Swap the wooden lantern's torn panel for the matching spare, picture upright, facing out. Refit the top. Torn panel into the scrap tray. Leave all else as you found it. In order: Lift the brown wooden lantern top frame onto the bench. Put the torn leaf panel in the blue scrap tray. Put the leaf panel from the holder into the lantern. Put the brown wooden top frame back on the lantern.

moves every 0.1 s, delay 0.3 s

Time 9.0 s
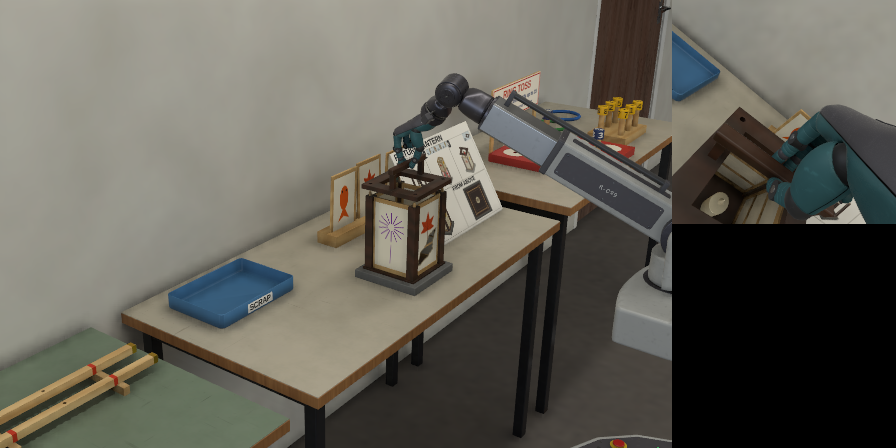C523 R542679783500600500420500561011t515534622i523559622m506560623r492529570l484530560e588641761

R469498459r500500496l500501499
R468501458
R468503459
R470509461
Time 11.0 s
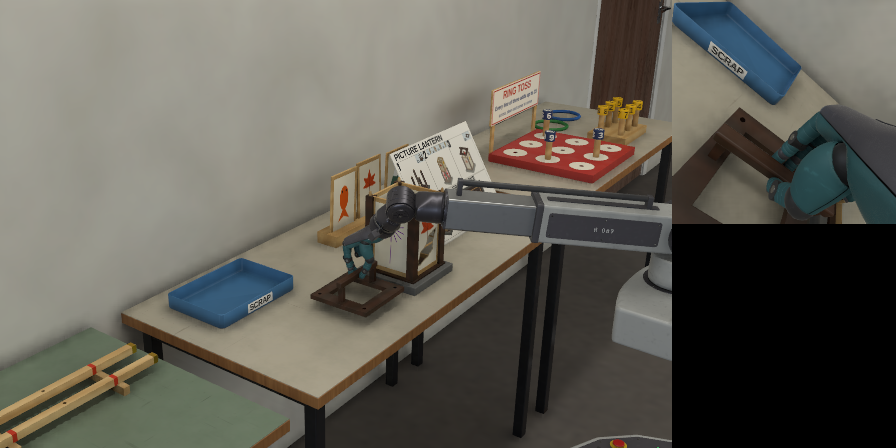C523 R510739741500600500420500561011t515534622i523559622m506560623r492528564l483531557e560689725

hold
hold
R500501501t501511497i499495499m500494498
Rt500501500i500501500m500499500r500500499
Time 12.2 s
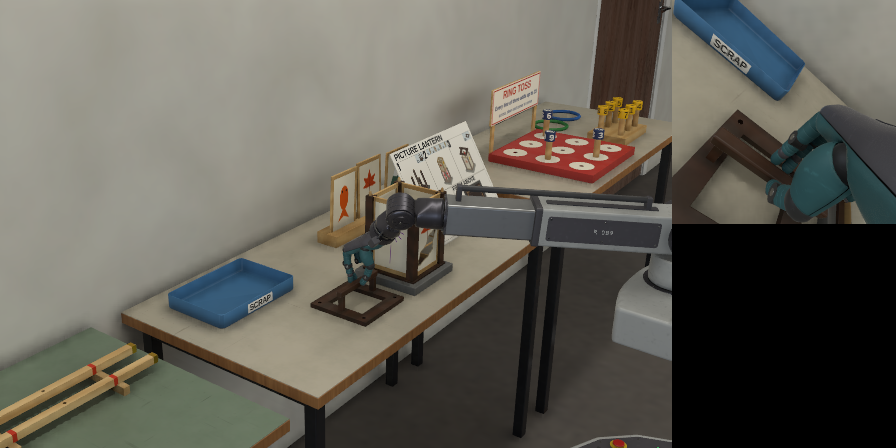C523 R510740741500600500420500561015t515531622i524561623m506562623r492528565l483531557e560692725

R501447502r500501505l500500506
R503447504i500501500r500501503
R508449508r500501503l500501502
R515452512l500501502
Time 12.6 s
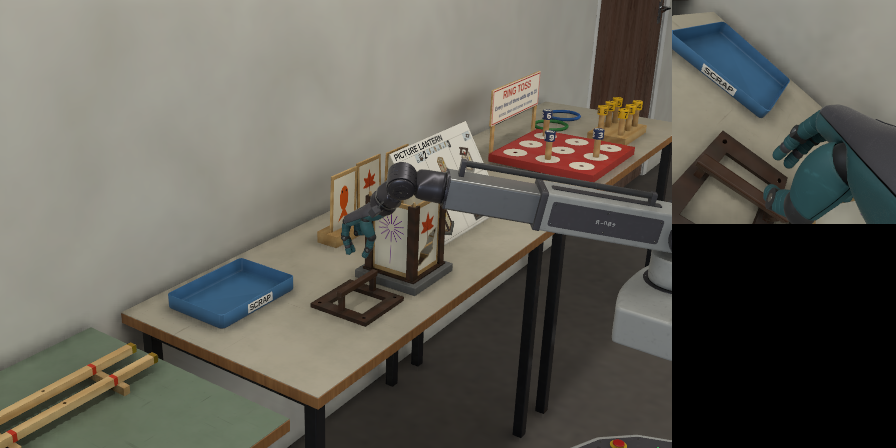C523 R510720741500600500421500561027t515526622i524568623m506568623r492530573l483531563e559674725

R524460519l500501504
R532470526r500500501
R538482530
R541491532
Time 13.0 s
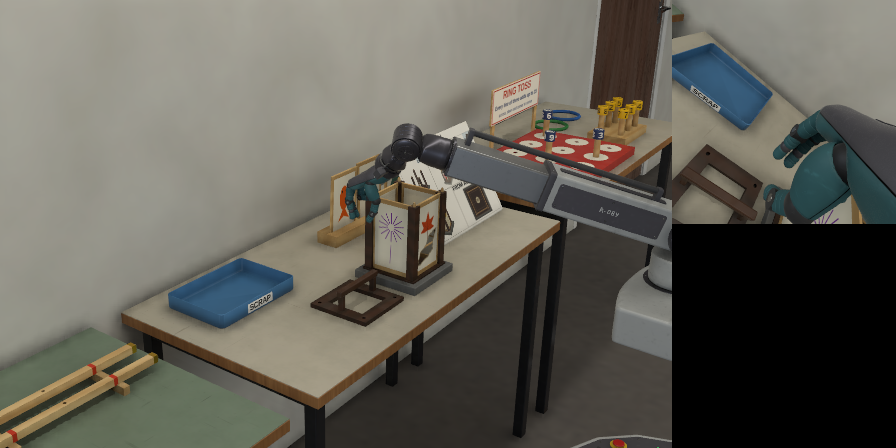C523 R514698743500600500421500561028t515526622i524569623m506569623r492531577l482532567e562656728

R542497533l500500501
R542500533
R542501534
R542502533
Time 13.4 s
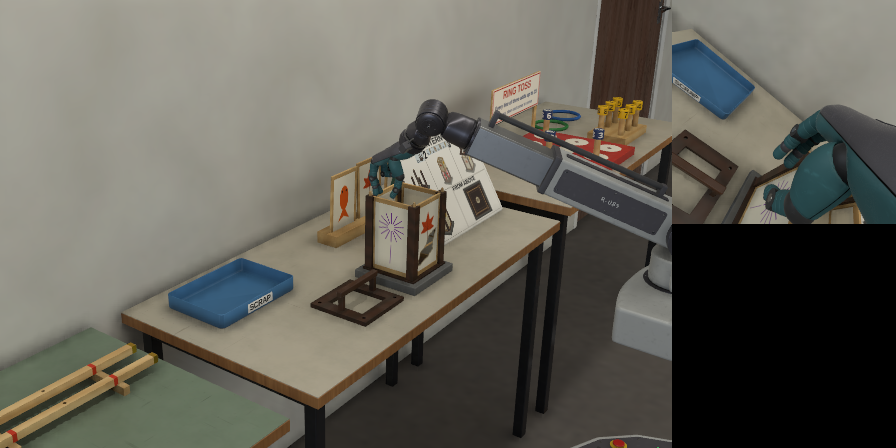C523 R529689755499600500420500561028t515526622i524569623m506569623r492531578l482532570e577648738

R539503531
R534506527
R521511517
R509514508
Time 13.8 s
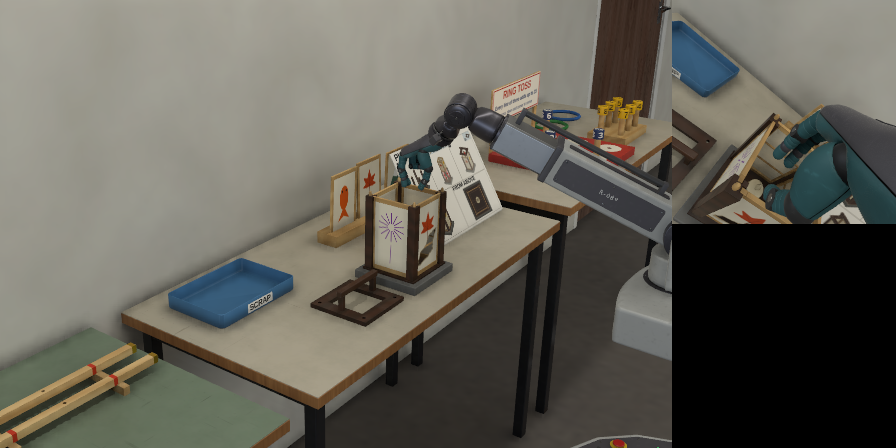C523 R548689769499600500420500561028t515526622i524569623m506569623r492531578l482532570e594650749

R502510503
R500504502
hold
hold
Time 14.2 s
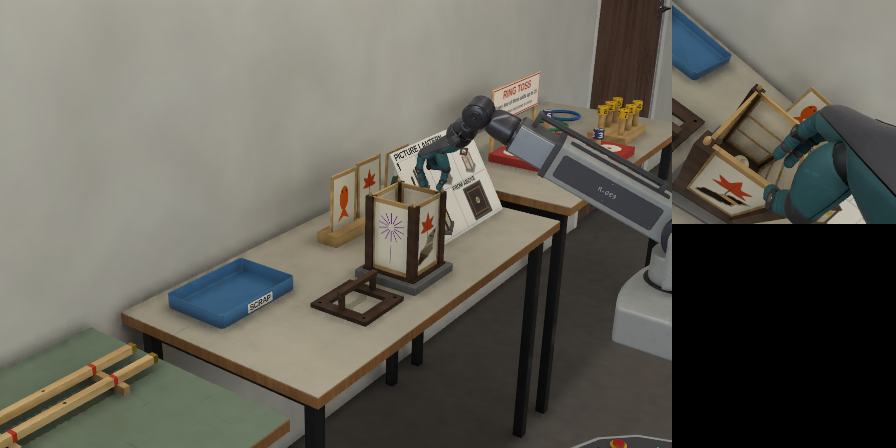C523 R558693776499600500420500561028t515526622i524569623m506569623r492531578l482532570e604654754

R500505501t500502500m500498500
R500511501t500505500i500497500m500495500
R500518501m500495500
R500521501t500505500i500497500m500495500
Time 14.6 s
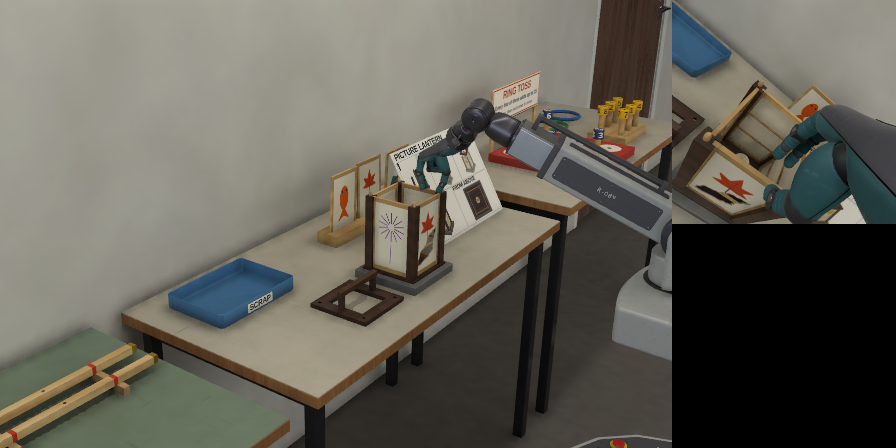C523 R558695777500600500420500561028t515526622i524569623m506569623r492531578l482532570e604654755

R500516501t500504500i500497500m500495500
R500510501t500504500i500497500m500495500
Rt500504500i500497500m500495500
Rt500504500i500497500m500495500
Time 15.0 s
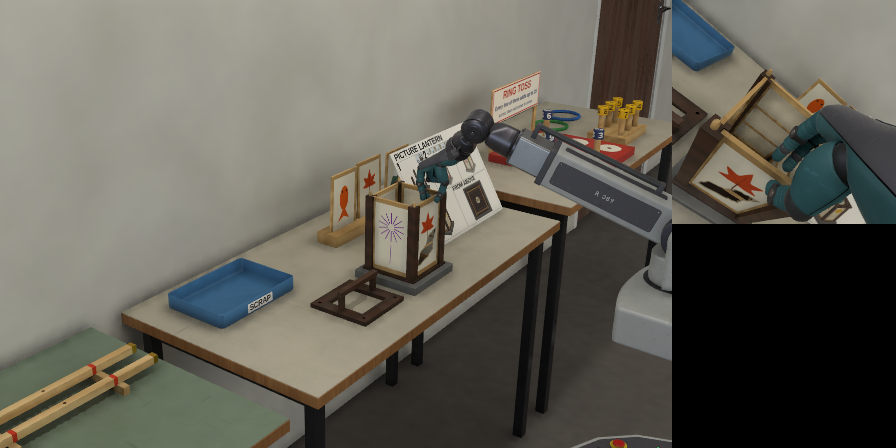C523 R558702776500600500420500561018t515532622i524566623m506563623r492531578l482532570e604660754

Rt500504500i500497500m500495500
Rt500504500i500496499m500495500
Rt500499500i500496499m500499500
Rt500499499m500500499
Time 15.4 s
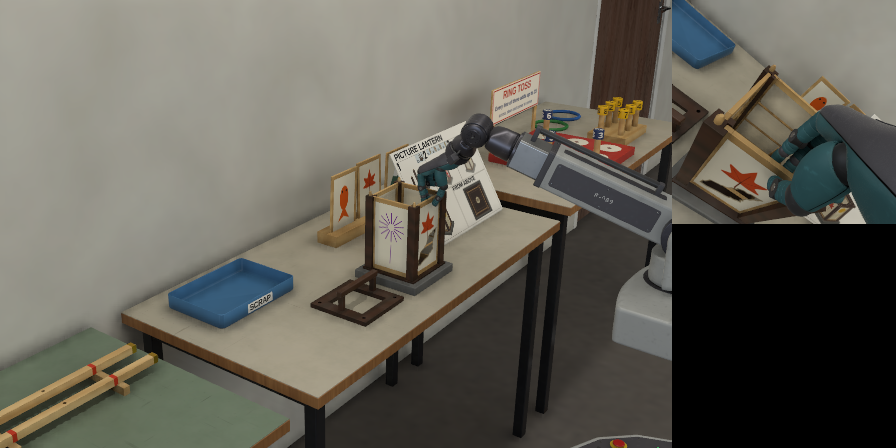C523 R558704776500600500420500561008t515536622i524562623m506556623r492531578l482532570e604662754

Ri500501500
hold
hold
hold
Ri500502501
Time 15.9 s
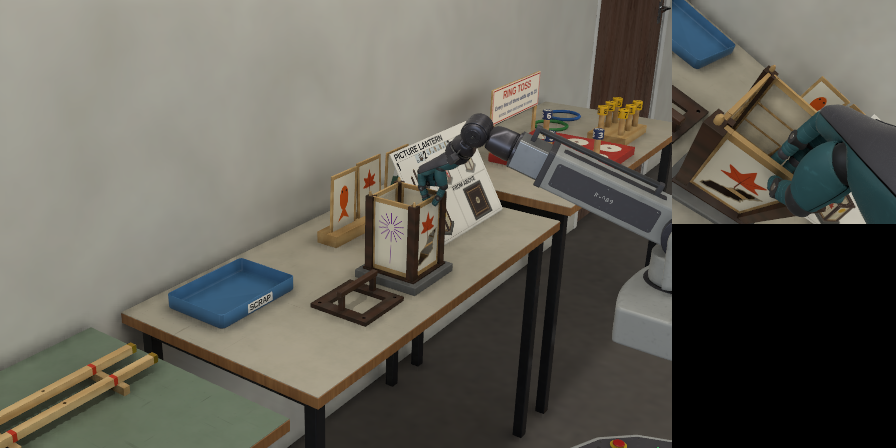C523 R558704776500600500420500561007t515536622i524559622m507556623r492531578l482532570e604662754

Rt501505499m500497499r500500499
Rt501512496i499498499m499494497r500499496l501499497
Rt502516494i499495498m499491496l501499496
Rt502513495r500499496l502499496
Ri500497500m499490496r500499496l502500496
R500499502m499490495r500499496l501500496
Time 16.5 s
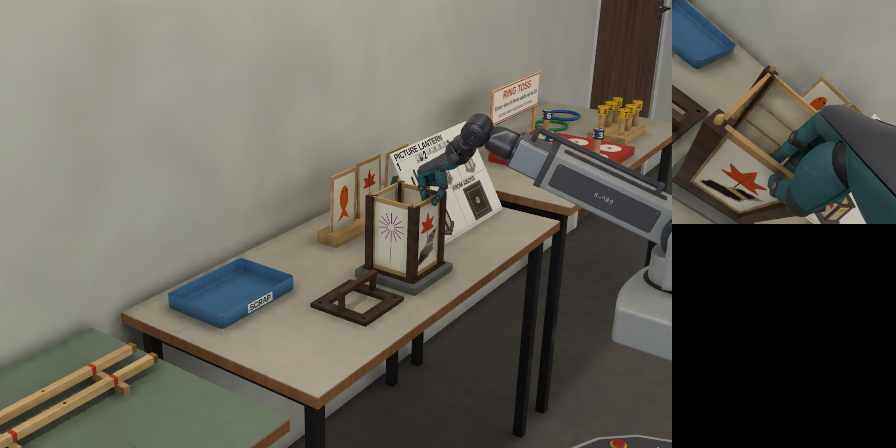C523 R558704776500600500420500561005t515538621i523561622m507556623r492531578l482532569e604662754

R500492502t502513495r500499496l501499496
R500483501t502514494i499497499m500488495r500499496l500499496
R500472501t502515494r500499496l500500496
R500465502m499488495r500499496
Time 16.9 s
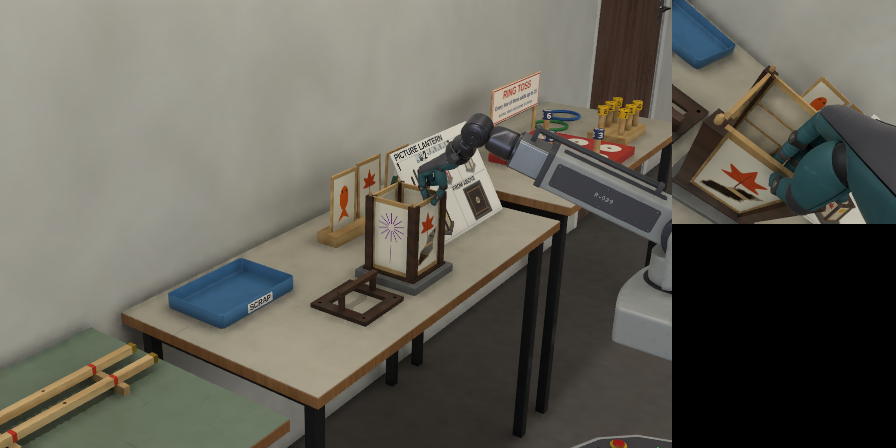C523 R558704776500600500420500561002t515539621i523557622m506556623r492530573l484531564e604662754

R500461502t501515494r500499496
R500461501r500500496l500500498
R500461501
R500461501
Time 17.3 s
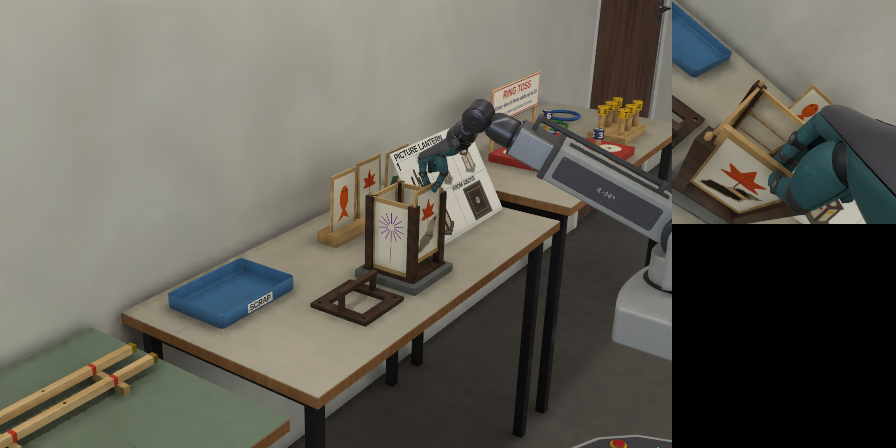C523 R558693776500600500420500561001t516539621i522556621m508555623r492528568l483531559e604653754

R500461502r500501498
R499461502
R500461502
R500461501
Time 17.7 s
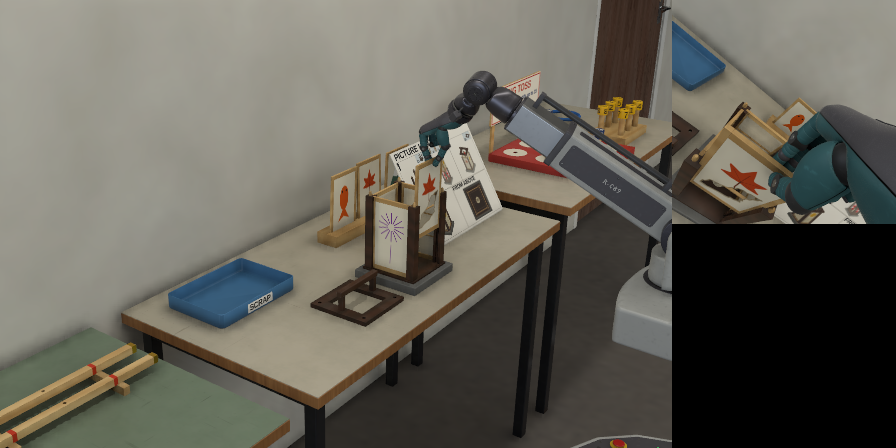C523 R558675776500600500420500561001t515539621i522556621m507555624r492528565l483531557e603638755

R500461501
R500463502
R500471502
R500480502
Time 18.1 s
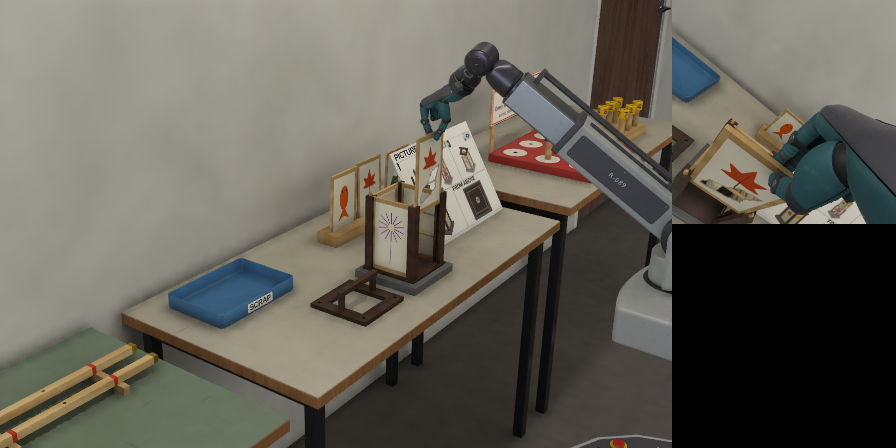C523 R558658776500600500420500561001t515539621i522557621m507555624r492529564l483531556e601623755

R500490501
Rt499514494i500495499r500500498
hold
hold
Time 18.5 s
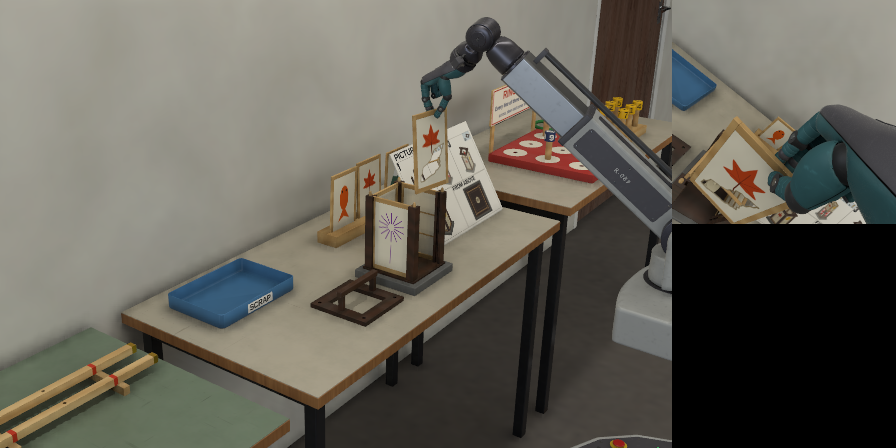C523 R558645776500600500420500561001t516540621i522558622m507554623r492529564l483531556e600611756

B501503500
R500500502 B504510500
B508521500
B512532500
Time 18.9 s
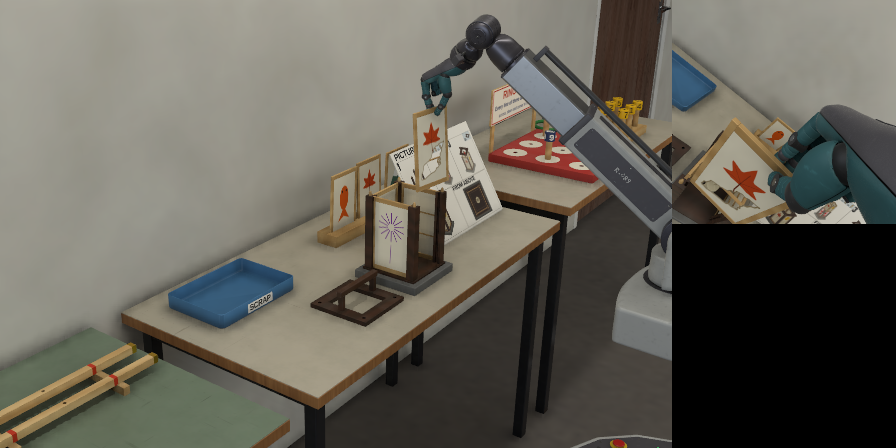C523 R558645776500600500420500561001t516540621i523558622m507554623r492529564l483531556e600611756

B515541500
B518549500
Rt498514495 B520555500
B522559500
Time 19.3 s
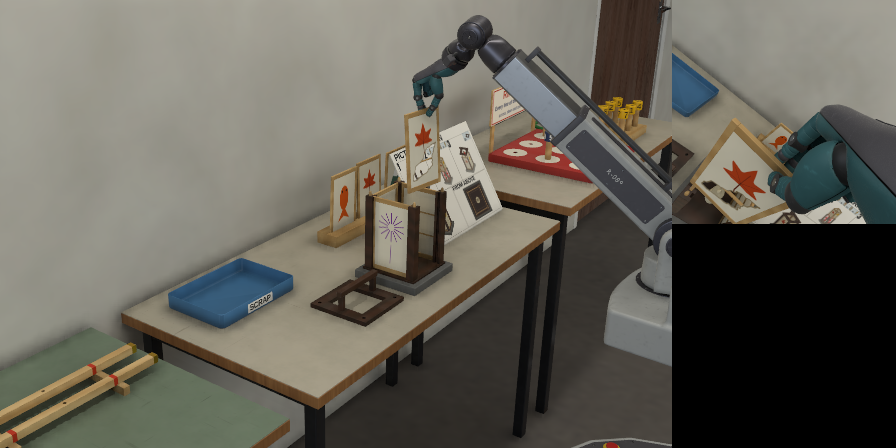C523 R551644772500600500420500561001t516540621i523558622m507554623r492529564l483531556e592611751

B523561499
B523561499
B521559500
B519555500
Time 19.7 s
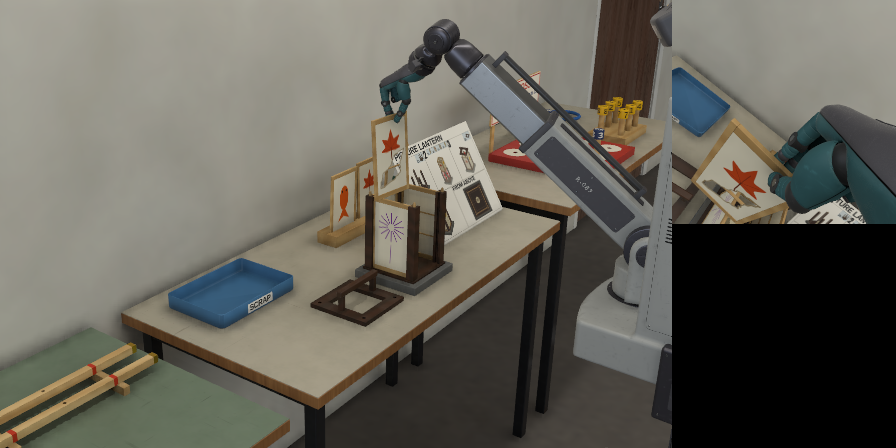C523 R529644759500600500420500561001t516539622i523557622m507554623r492529564l483531556e571611739

B517548500
B515539500
B511528500
B507517500
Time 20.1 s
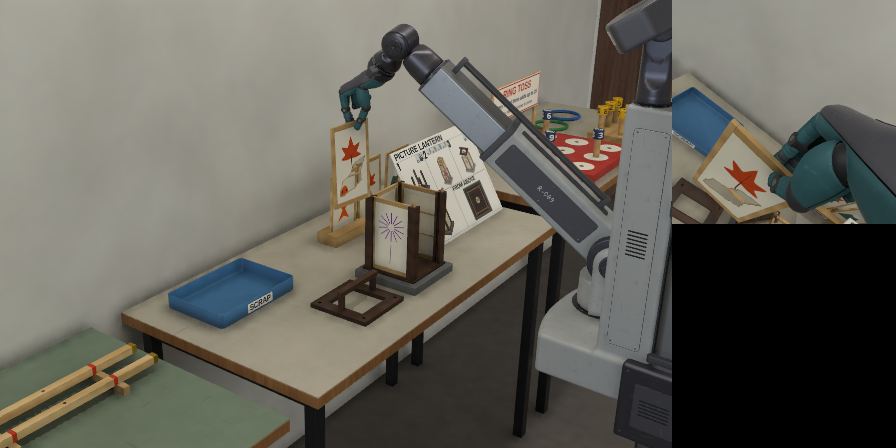C523 R505645746500600500421500561001t516539622i523557622m507554623r492529564l483531556e548611725

B503508500
hold
hold
hold
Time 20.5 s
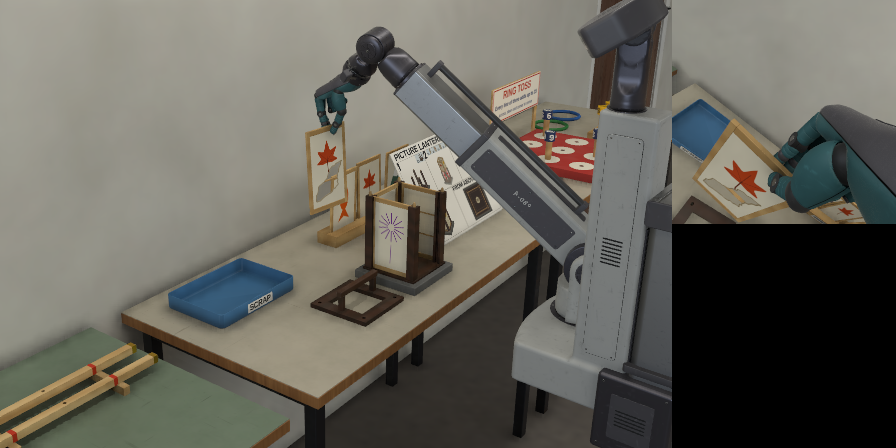C523 R494645739500600500421500561001t516539622i523557622m507554623r492529564l483531556e536611719

R498501501
R494502502498502500500
R488504504496505499500t497514494
R481508507494509499500
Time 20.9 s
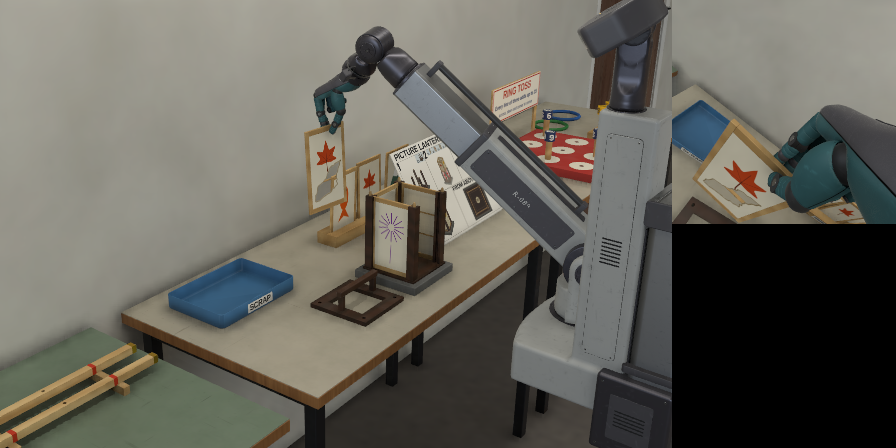C523 R493645739500600500421500561001t516539622i523557622m507554623r492529564l483531556e536611718

R475512510491512499500
R471513512489514499500
R470514513489515498500
R471515512489515498500
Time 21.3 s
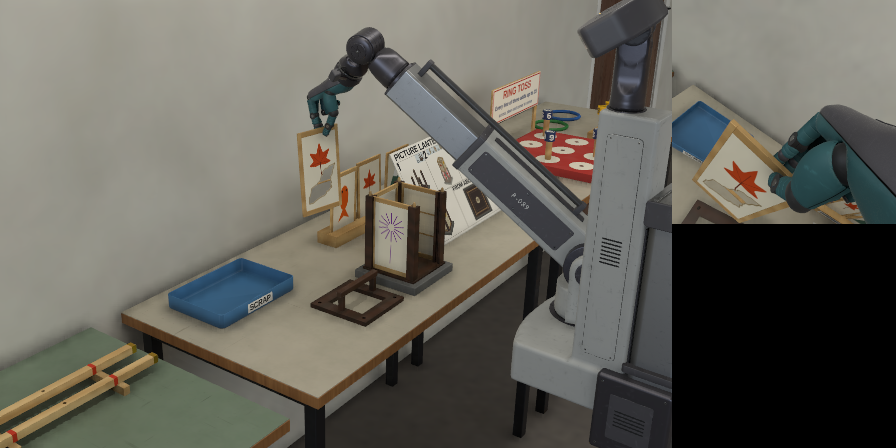C523 R488647740501600495425504566001t515539622i523557622m507554623r492529564l483531556e530611720

R472518511489515499500
R475520510489515499500
R478521509489515499500
R480524509489515499500
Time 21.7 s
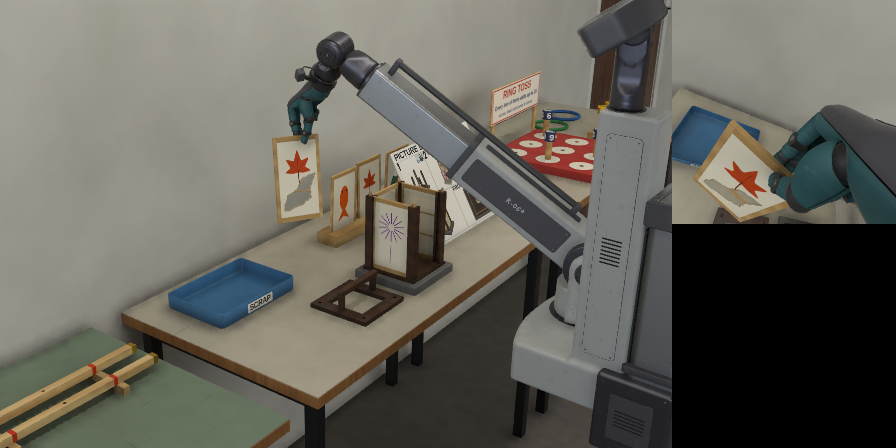C523 R476653744500598478442518579001t515539622i523557622m507554623r492529564l483531556e514613727

R482527509489515499500
R485529508489516499500
R487531507489516498500
R488532506489515498500
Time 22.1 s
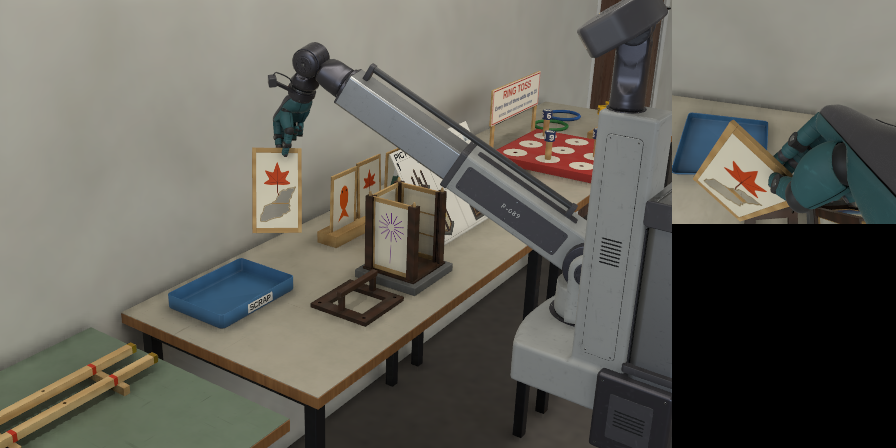C523 R465662747495593462461533586001t515539622i523557622m507554623r492529564l483531556e502620734

R489533506489515499500
R490533506489515499500
R490533506489515499500
R490533506489515499500
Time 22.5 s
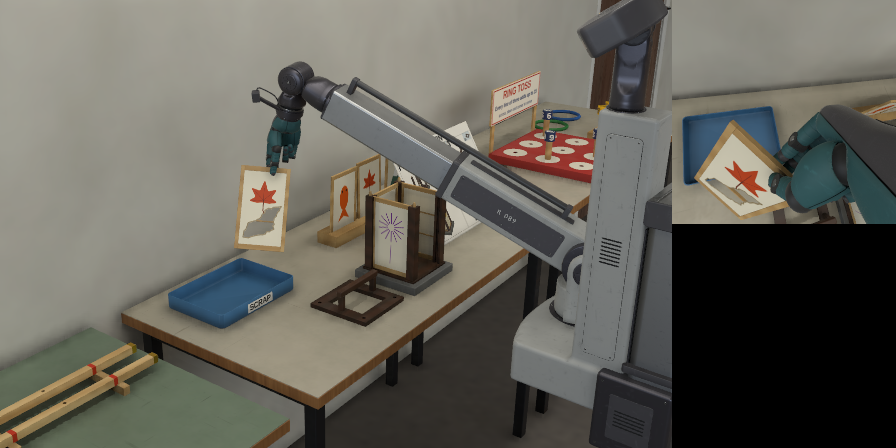C523 R459675749487585450483548586001t515539622i523557622m507554623r492529564l483531556e494630741

R489534505489515498500
R490533505489515498500
R490533505489515499500
R490533506489515499500
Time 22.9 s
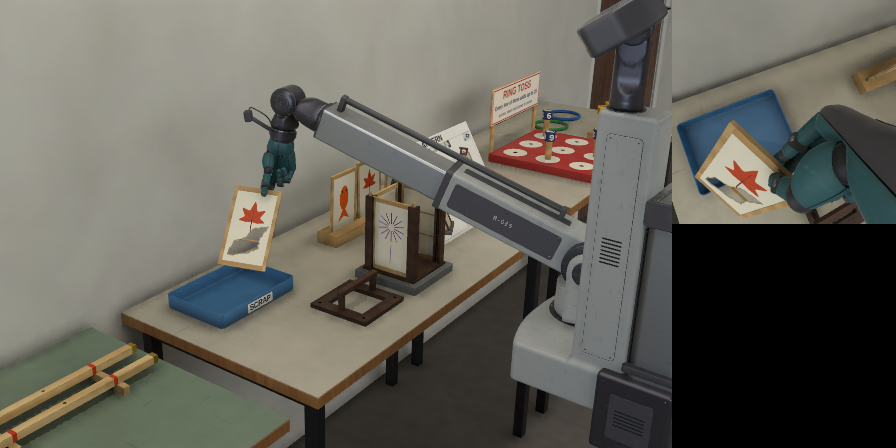C523 R454690750476576440503562578001t515539622i523557622m507554623r492529564l483531556e490643747

R490533506489515498500
R490531505490515498500
R491528504491513499500
R494521503493509499500
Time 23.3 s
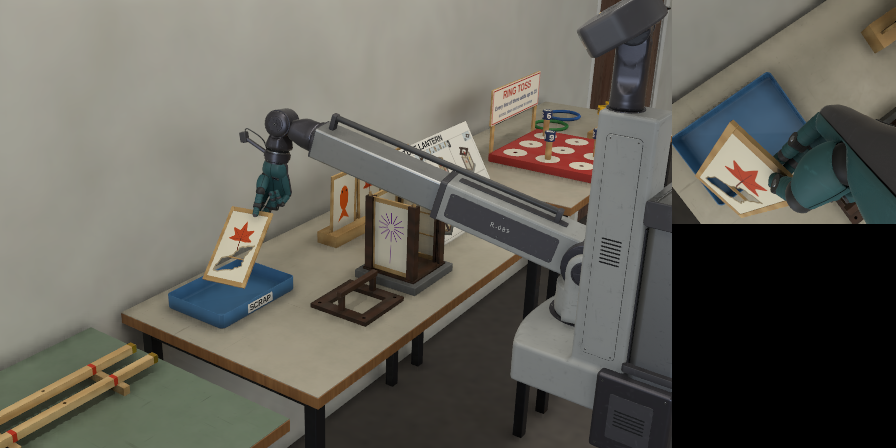C523 R448704752463567435521574564001t515539622i523557622m507554623r492529564l483531556e486657754

R496514502495506500500
R499507502498504500500
hold
R501499501500500500500
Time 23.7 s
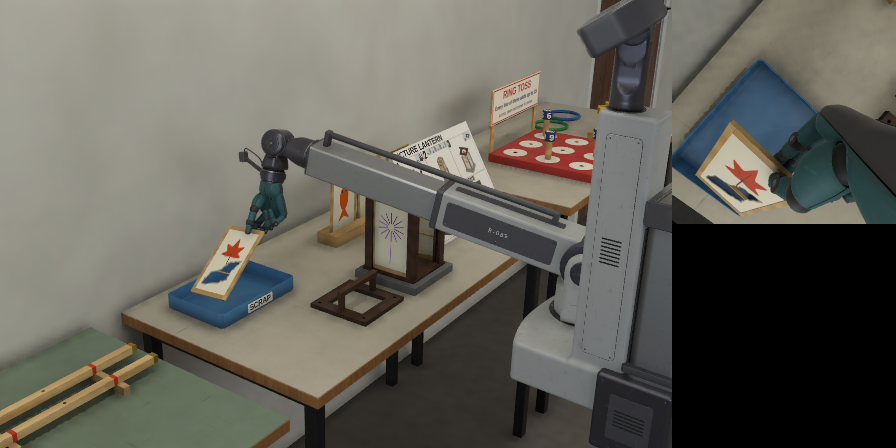C523 R444716753452559435533581548001t515539622i523557622m507554623r492529564l483531556e483669758

hold
hold
hold
R500505499501499502500
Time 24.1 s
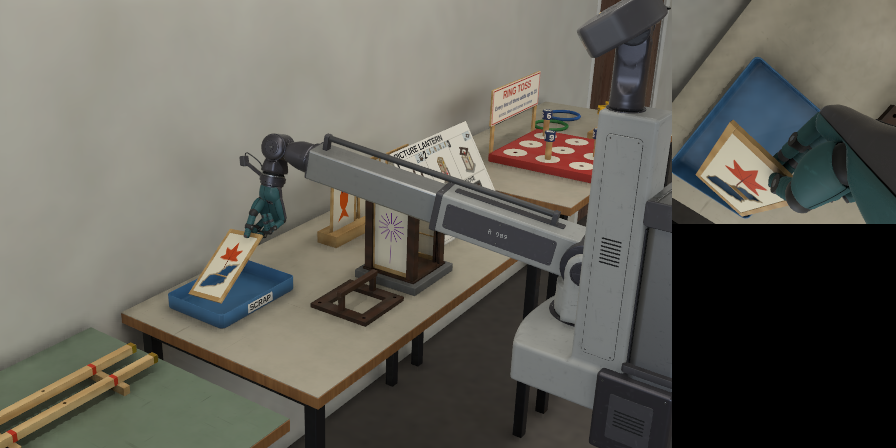C523 R443718753450558435535582546001t515539622i523557622m507554623r492529564l483531556e483671759

R499512497502498504500
R499518496503496506500
R499522495503496507500
R499522496502497506500
R500520499502498505500
